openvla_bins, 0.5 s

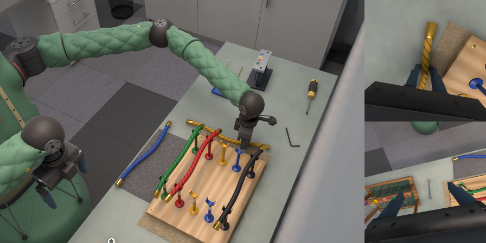R -299 168 937, 1 66 75, 49 -66 57, 110. L 237 81 1371, 1 66 75, -31 71 -62, 29. Camera 1097, -2 -66 -75

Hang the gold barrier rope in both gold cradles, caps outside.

128 128 128 128 128 128 255 128 124 125 128 128 131 0
